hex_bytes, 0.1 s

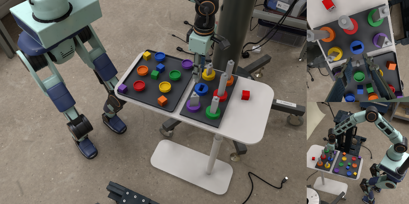R 129 703 682, 0 100 0, -47 0 -88, 31. Base. Camera 1519, -4 79 61, 100 6 0

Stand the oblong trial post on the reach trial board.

83080E8318008007F4FE5800800800
